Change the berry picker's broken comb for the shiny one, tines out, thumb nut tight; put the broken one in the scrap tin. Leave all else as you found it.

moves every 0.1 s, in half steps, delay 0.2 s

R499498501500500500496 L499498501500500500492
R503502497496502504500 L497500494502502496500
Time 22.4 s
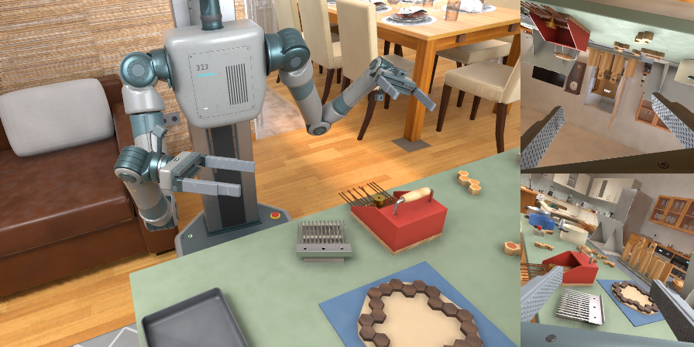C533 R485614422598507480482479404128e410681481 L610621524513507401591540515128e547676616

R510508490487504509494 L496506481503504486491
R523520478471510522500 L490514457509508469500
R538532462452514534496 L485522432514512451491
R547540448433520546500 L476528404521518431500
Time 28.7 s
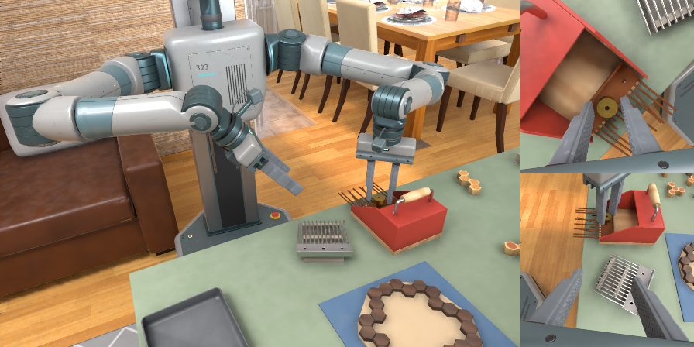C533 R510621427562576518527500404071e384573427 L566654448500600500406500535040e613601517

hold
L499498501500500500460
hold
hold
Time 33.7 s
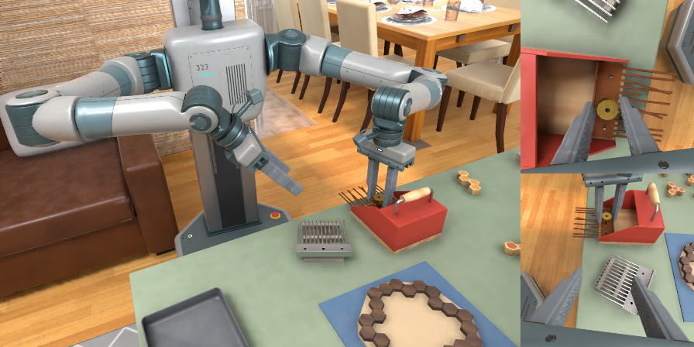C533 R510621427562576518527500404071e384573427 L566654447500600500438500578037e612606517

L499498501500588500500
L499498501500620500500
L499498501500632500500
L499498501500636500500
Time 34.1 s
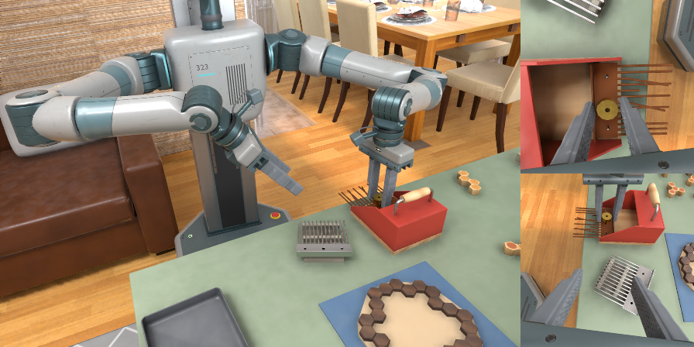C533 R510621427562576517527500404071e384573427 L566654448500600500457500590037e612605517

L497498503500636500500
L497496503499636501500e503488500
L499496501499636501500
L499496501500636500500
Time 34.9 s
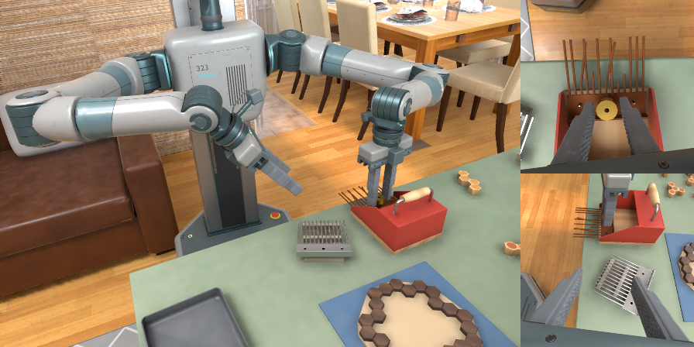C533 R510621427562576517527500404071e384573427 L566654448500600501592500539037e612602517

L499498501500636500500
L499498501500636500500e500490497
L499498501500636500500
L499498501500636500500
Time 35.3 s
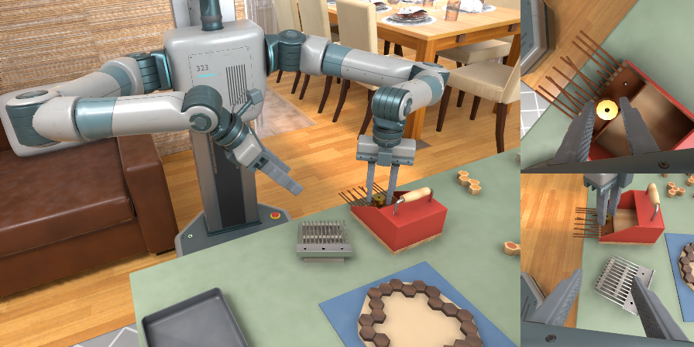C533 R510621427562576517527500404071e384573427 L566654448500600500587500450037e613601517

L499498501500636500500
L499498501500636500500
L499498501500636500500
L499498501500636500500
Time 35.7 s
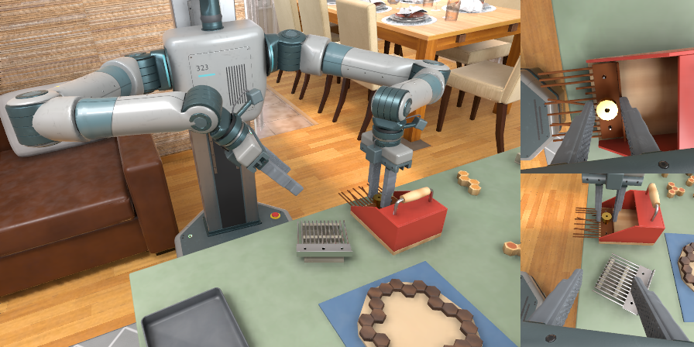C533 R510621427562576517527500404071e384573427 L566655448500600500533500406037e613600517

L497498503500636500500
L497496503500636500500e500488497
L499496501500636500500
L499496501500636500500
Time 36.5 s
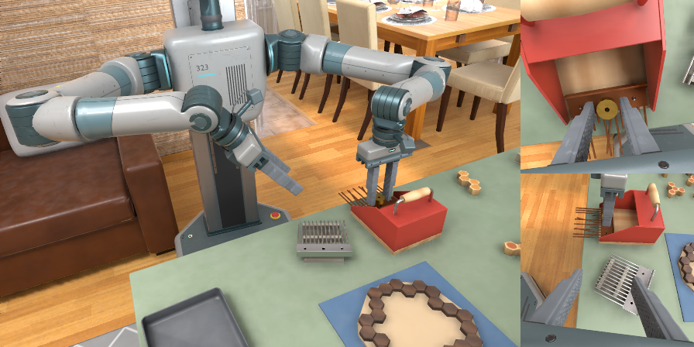C533 R510621427562576517527500404071e384573427 L566654448500600500404500472037e613598518

hold
hold
L499498501500500500486
hold
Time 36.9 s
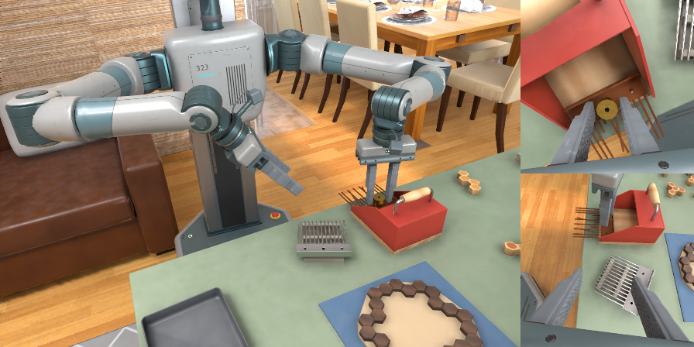C533 R510621427562576517527500404071e384573427 L566654448500600500400500493037e613598518

hold
hold
L499498501500492500494
L499498501500454500500
L499498501500410500500
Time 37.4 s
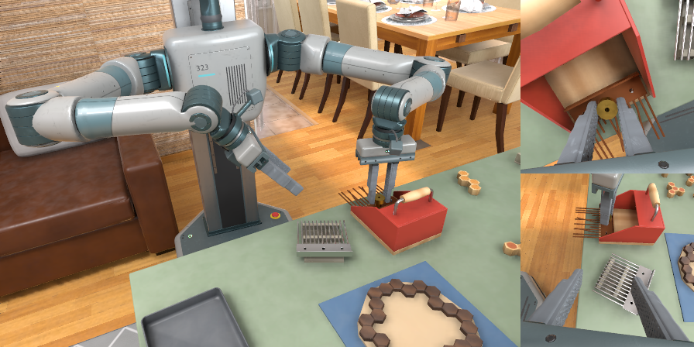C533 R510621427562576517527500404071e384573427 L566654448500600500400500493029e613598518

L499498501500380500500
L499498501500368500500
L499498501500364500500
L499498501500364500500
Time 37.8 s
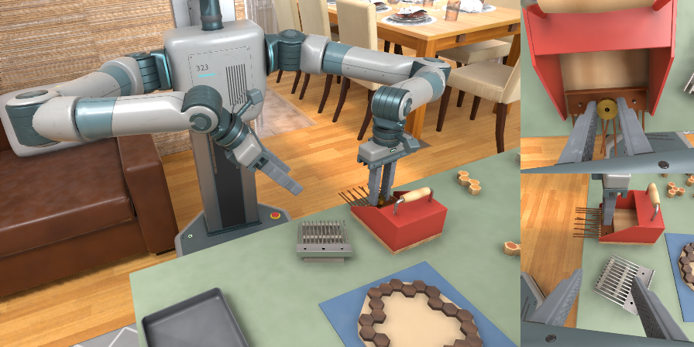C533 R510621427562576517527500404071e384573427 L566654448500600500417500444029e613599518

L499498501500364500500e499502499
L499498501500364500500
L499498501500364500500
L499498501500364500500
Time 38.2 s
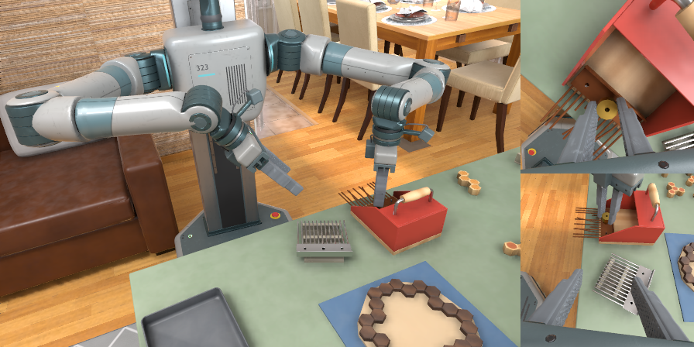C533 R510621427562576518527500404071e384573427 L566654448500600500483500401029e613600518

L499498501500364500500
L499498501501364499500
L499498501501364499500
L499498501500364500500
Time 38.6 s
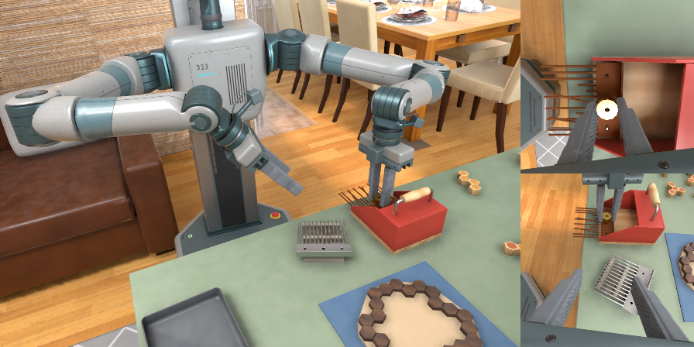C533 R510621427562576518527500404071e384573427 L566654447500600500560500420029e613600518

L499498501500364500500e500504500
L500498503500364500500
L499498501500364500500
L499498501500364500500
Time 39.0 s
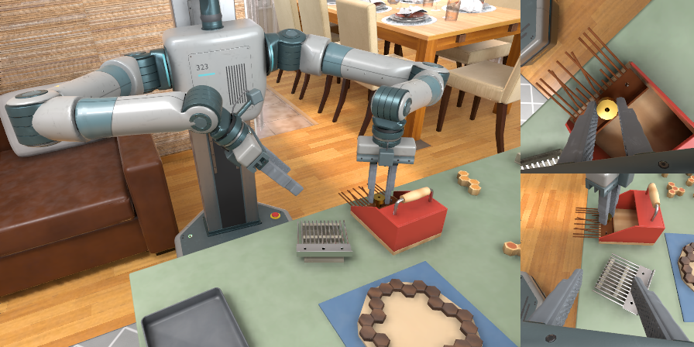C533 R510621427562576518527500404071e384573427 L566654447500600500599500489029e612602517

L499498501500362500500
L499498501500362500500
L497498503500364500500
L497498503500364500500e499506499
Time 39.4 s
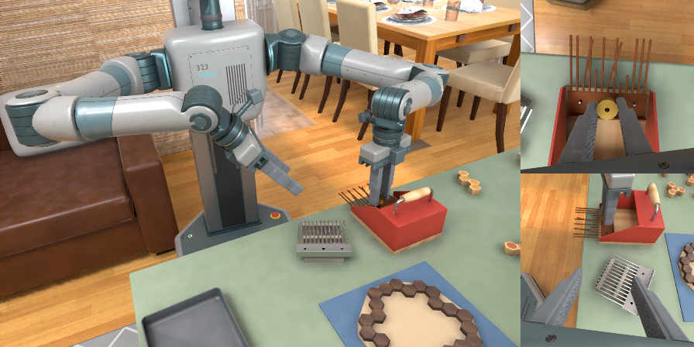C533 R510621427562576517527500404071e384573427 L566654448500600500569500573029e612603517

L497498503500364500500
L497498503500364500500
L499498501500364500500
L499498501500372500500
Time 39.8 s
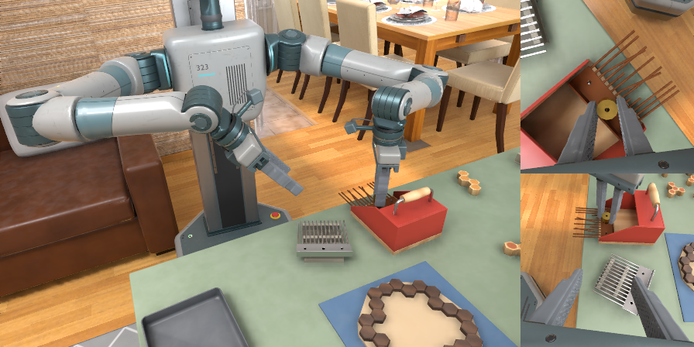C533 R510621427562576518527500404071e384573427 L566654448500600500494500600029e612604517

L499498501500408500500
hold
hold
hold
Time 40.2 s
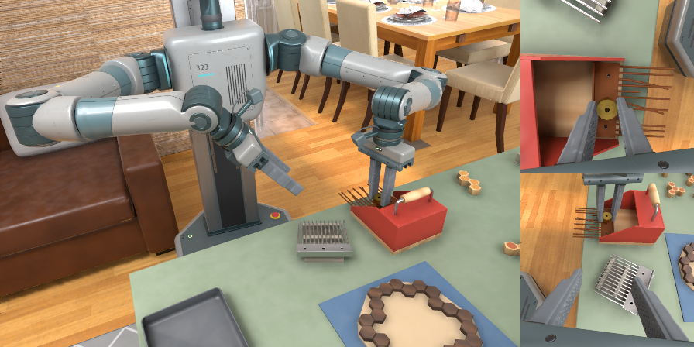C533 R510621427562576517527500404071e384573427 L566654448500600500441500581029e612605517

hold
L499498501500500500510
L499498501500500500508
hold
hold
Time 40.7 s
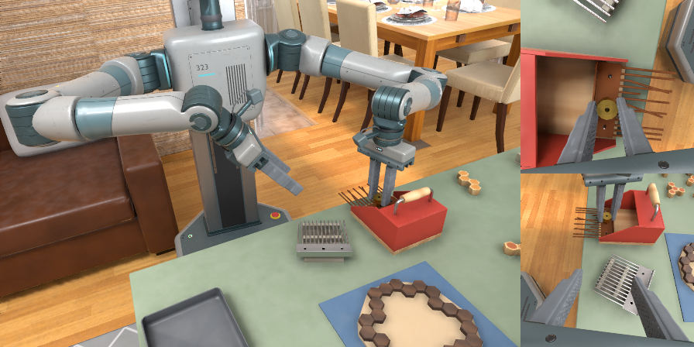C533 R510621427562576517527500404071e384573427 L566654448500600500438500579037e612606517

L499498501500506500500
L499498501500544500500
L499498501500588500500
L499498501500622500500
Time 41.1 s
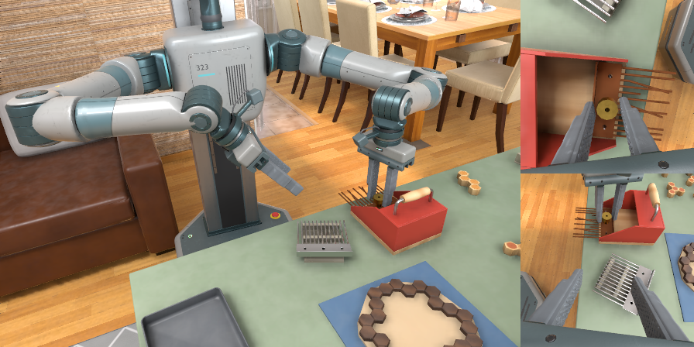C533 R510621427562576518527500404071e384573427 L566654448500600500439500579037e612606517

L499498501500634500500e503488500
L499496501500636500500
L497496500500636500500
L496496501500636500500
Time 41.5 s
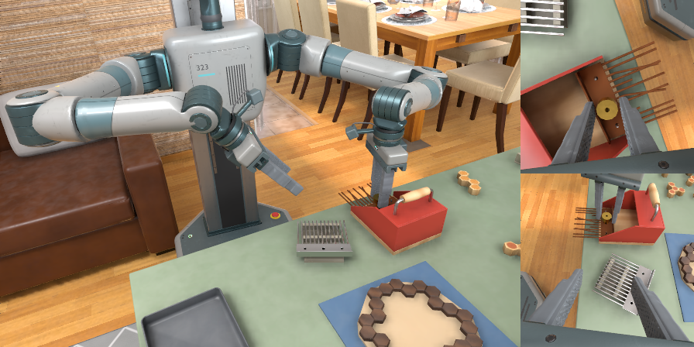C533 R510621427562576518527500404071e384573427 L566654448500600501495499600037e612605517

L499498501499636501500
L499498501499636501500
L500498503499636501500
L499498501499636499500
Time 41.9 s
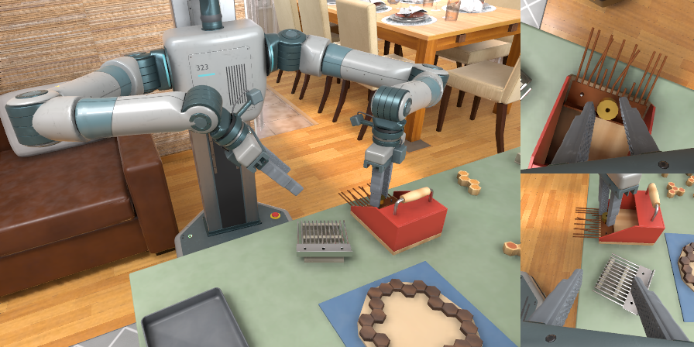C533 R510621427562576518527500404071e384573427 L566654448500600501577500564037e612603517

L499498501499636499500
L497498500500636500500e501490499
L497496500500636500500
L499498501500636500500
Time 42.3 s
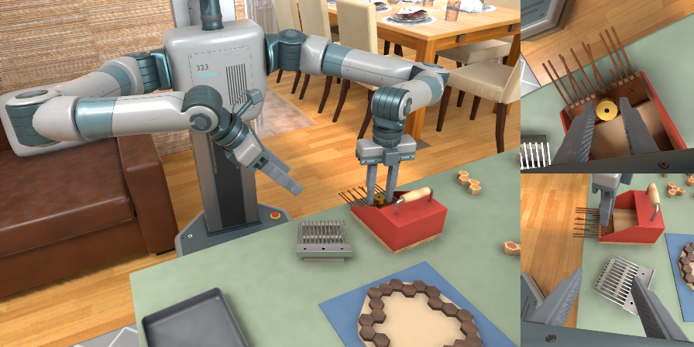C533 R510621427562576517527500404071e384573427 L566654448500600500600500499037e613602517

L499498501500636500500
L499498501500636500500
L499496501500636500500
L499498501500638500500
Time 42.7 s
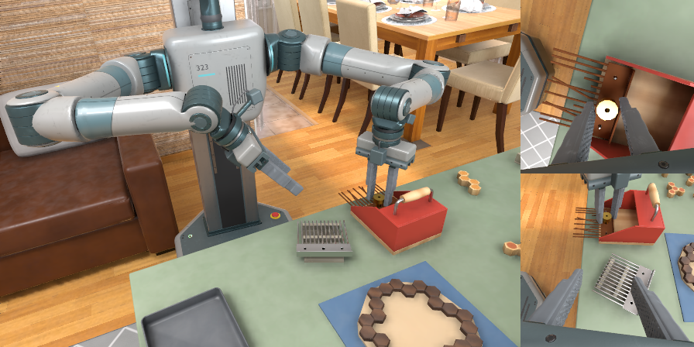C533 R510621427562576518527500404071e384573427 L566654448500600500568500426037e613600517

L499498501500638500500
L499498501500636500500
L499498501500636500500
L497498503500636500500e500490497
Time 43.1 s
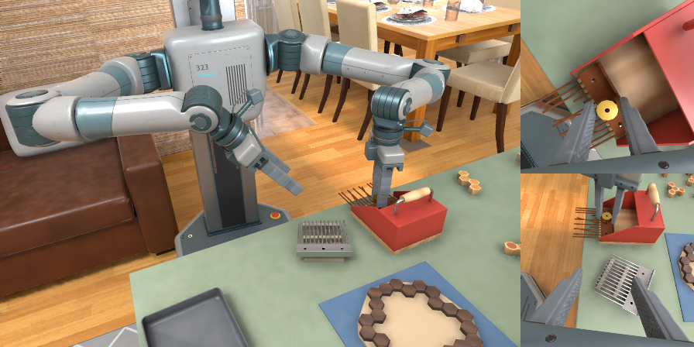C533 R510621427562576517527500404071e384573427 L566654448500600500492500400037e613600518

L497498503500636500500
L499496501500636500500
L499496501500628500500
L500498500500592500500
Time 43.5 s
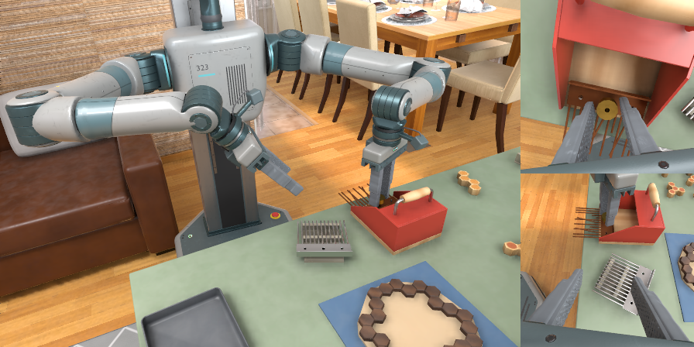C533 R510621427562576518527500404071e384573427 L566654448500600500422500438037e613598518

L499498501
hold
hold
hold
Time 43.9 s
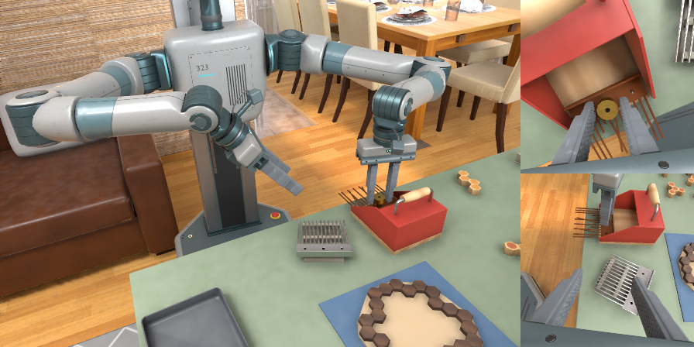C533 R510621427562576517527500404071e384573427 L566654448499600500400499493037e613598518

L499498501499500499486
hold
hold
hold
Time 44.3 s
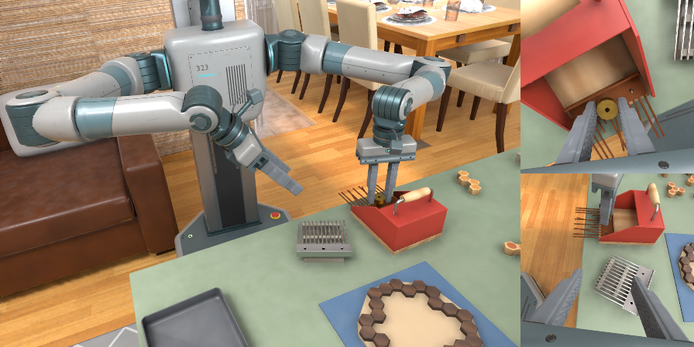C533 R510621427562576517527500404071e384573427 L566654448500600500400500493029e613598518

L499498501500492500500
L499498501500454500500
L499498501500412500500
L499498501500380500500
L499498501500368500500
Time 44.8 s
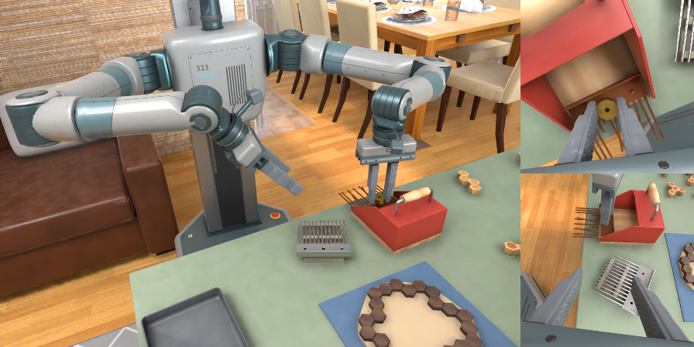C533 R510621427562576517527500404071e384573427 L566654448500600500401500486029e613598518

L499498501500364500500e496500493
L499498501500364500500
L499498501500364500500
L499498501500364500500
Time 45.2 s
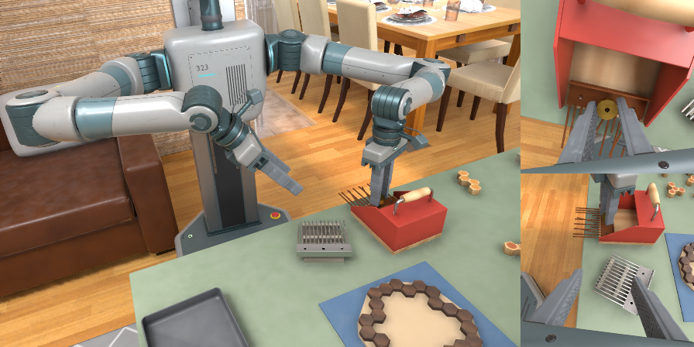C533 R510621427562576517527500404071e384573427 L566654448500600500437500423029e613599518

L499498501500362500500
L499498501500362500500
L499498501500364500500
L499498501500364500500
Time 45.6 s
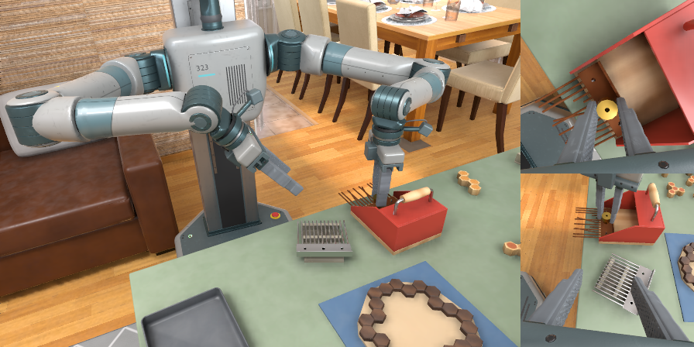C533 R510621427562576517527500404071e384573427 L566654448500600500513500401029e613600518

L499498501500364500500
L499498501500364500500e499504499
L499498501500364500500
L499498501500364500500
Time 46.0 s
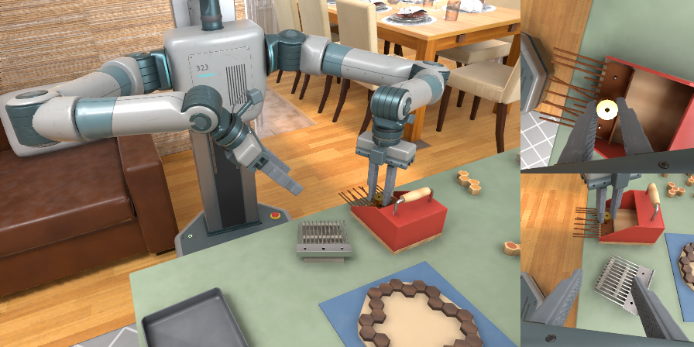C533 R510621427562576518527500404071e384573427 L566654448500600500581500442029e613601517

L499498501500362500500
L499498501500362500500
L499498501500364500500
L499498501500364500500
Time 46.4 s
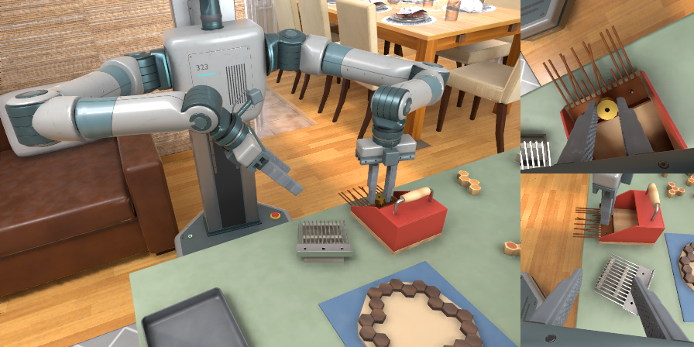C533 R510621427562576518527500404071e384573427 L566654448500600500598500519029e612602517

L499498501500364500500e500504500
L499498501500364500500
L499498501500364500500
L499498501500364500500
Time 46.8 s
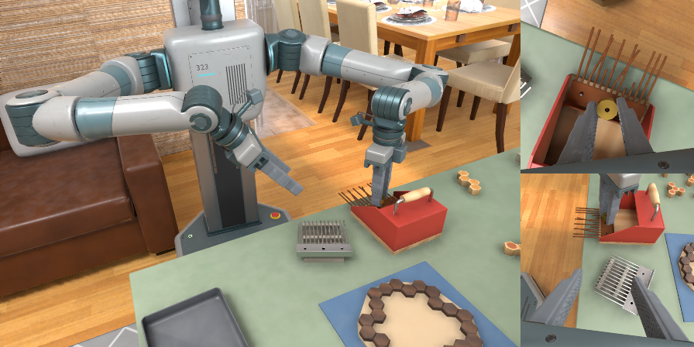C533 R510621427562576518527500404071e384573427 L566654448500600500553500585029e612603517

L499498501500362500500
L499498501500370500500
L499498501500408500500
hold
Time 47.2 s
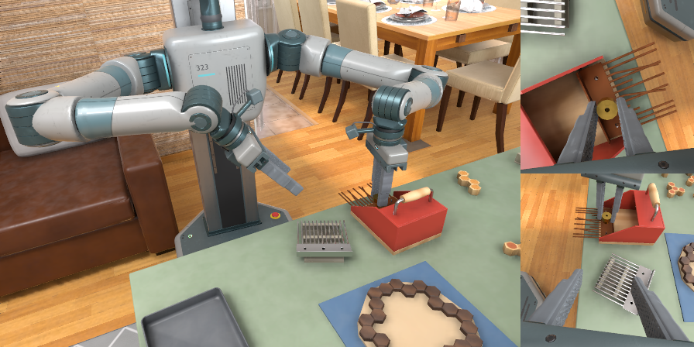C533 R510621427562576517527500404071e384573427 L566654448500600500474499597029e612604517

hold
hold
hold
L499498501499500499510
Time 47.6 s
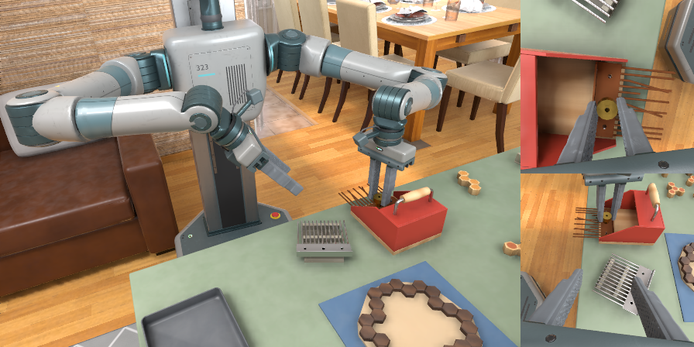C533 R510621427562576517527500404071e384573427 L566654448499600500439499579029e612605517

L499498501499500499508
L499498501500506500500
L499498501500544500500
L499498501500588500500
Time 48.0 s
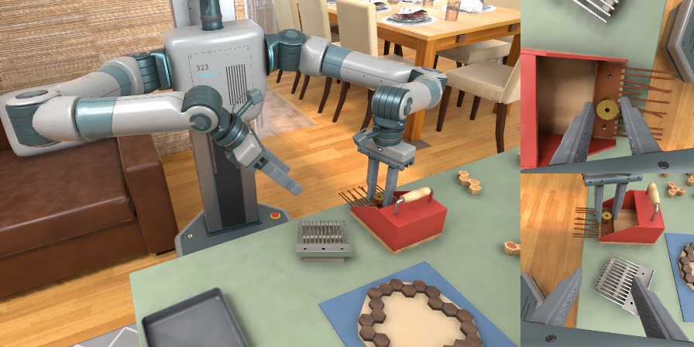C533 R510621427562576518527500404071e384573427 L566654448500600500439500579037e612605517

L497498503500620500500
L497496503500632500500e501490499
L499496501500636500500
L499496501500638500500
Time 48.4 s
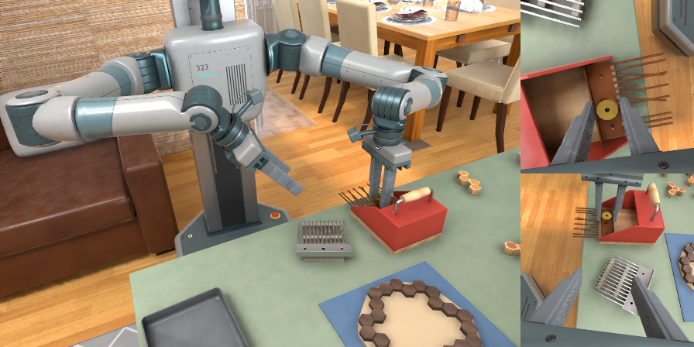C533 R510621427562576518527500404071e384573427 L566654448500600500485500599037e612604517

L499498501500636500500
L499498501500636500500
L499498501500636500500
L499498501500636500500
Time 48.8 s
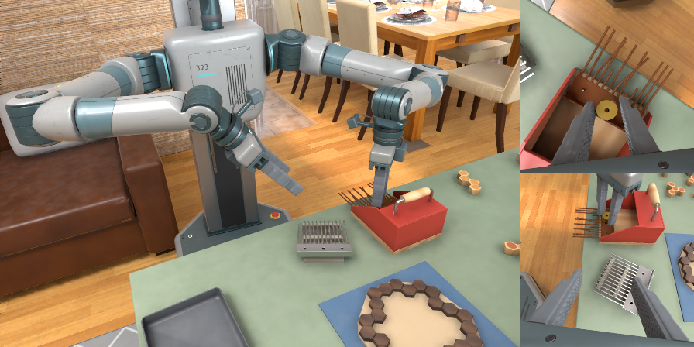C533 R510621427562576517527500404071e384573427 L566654448500600501554500584037e612603517

L497498500499636501500e500490497
L497498500499636501500
L499498501499636501500
L499498501500638500500
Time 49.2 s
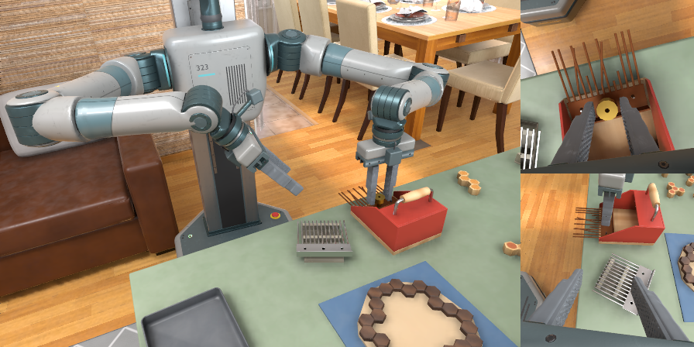C533 R510621427562576517527500404071e384573427 L566654448500600501598500519037e612602517

L499498501500638500500
L499498501500636500500
L499498501500636500500
L499496501500636500500
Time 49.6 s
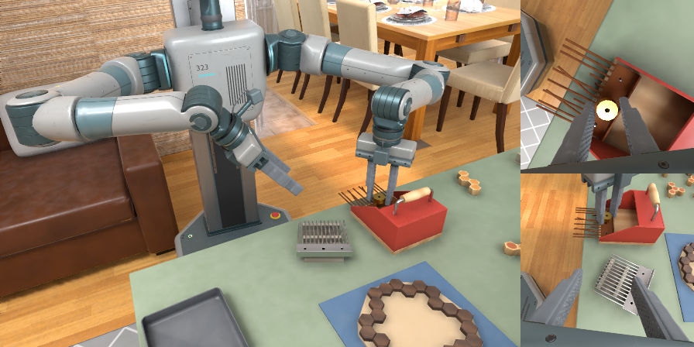C533 R510621427562576517527500404071e384573427 L566654448500600500581500441037e613601517

L499496501500636500500e500490497
L499498501500636500500
L499498501500636500500
L499498501500636500500
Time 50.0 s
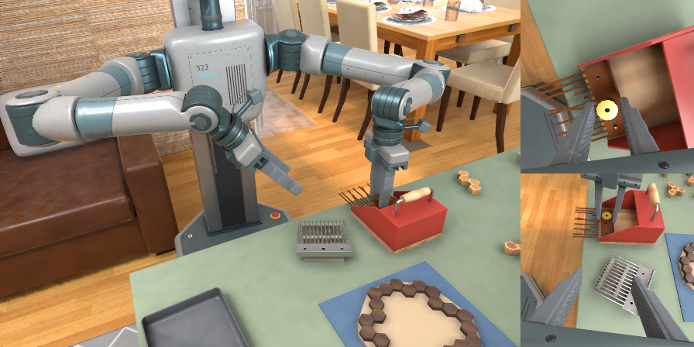C533 R510621427562576517527500404071e384573427 L566654448500600500512500401037e613600517

L499498501500636500500
L499498501500636500500
L499498501500636500500
L499498501500630500500
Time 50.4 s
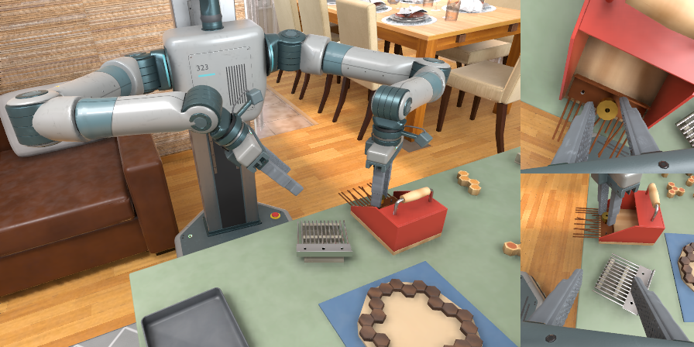C533 R510621427562576517527500404071e384573427 L566654448500600500436500423037e613599518

L499498501500592500500
L499498501500548500500
hold
hold
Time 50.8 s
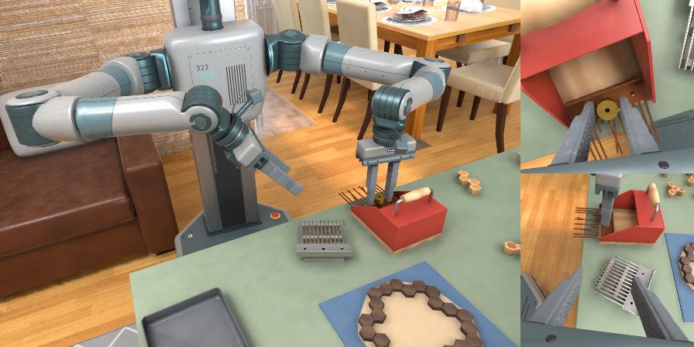C533 R510621427562576517527500404071e384573427 L566654448500600500401500487037e613598518

hold
L499496501500500500486
hold
hold
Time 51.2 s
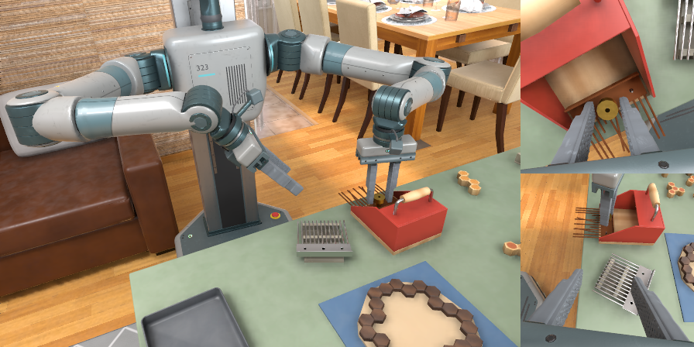C533 R510621427562576517527500404071e384573427 L566654448500600500400500494037e613598518

hold
L499496501500492500493
L499496501500454500504e497496494
L499496501500410500500
L499496501500380500500
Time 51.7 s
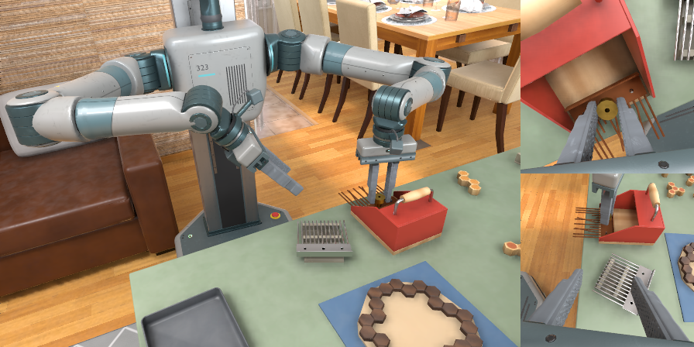C533 R510621427562576518527500404071e384573427 L566654448500600500400500491029e613598518

L499496501500368500500
L499496501500364500500
L499496501500364500500
L499496501500364500500
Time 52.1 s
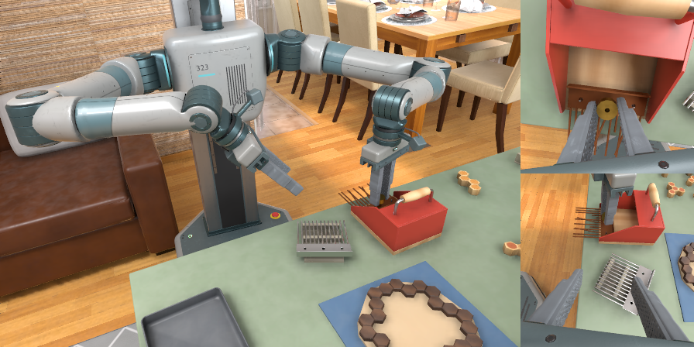C533 R510621427562576518527500404071e384573427 L566654448500600500429500429029e613598518

L499496501500364500500e496500493
L496496501500362500500
L496496501500362500500
L497496503500364500500
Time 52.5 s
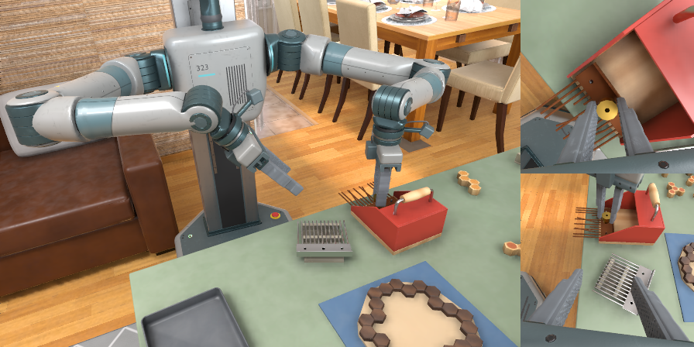C533 R510621427562576517527500404071e384573427 L567654448500600500503500400029e613600518

L499496501500364500500
L499496501500364500500
L499496501500364500500
L499496501500364500500
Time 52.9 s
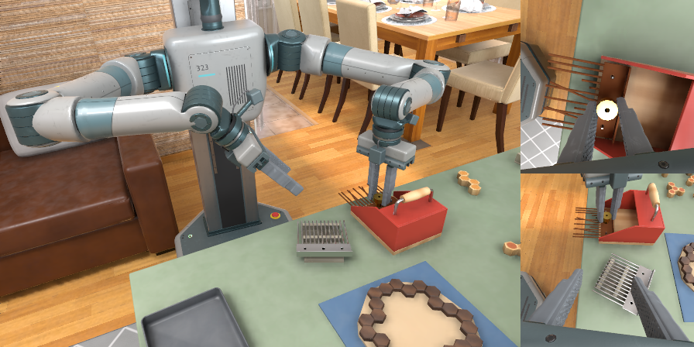C533 R510621427562576518527500404071e384573427 L566654448500600500581500442029e613601518

L499496501500362500500
L499496501500362500500e496500493
L499496501500364500500
L499496501500364500500
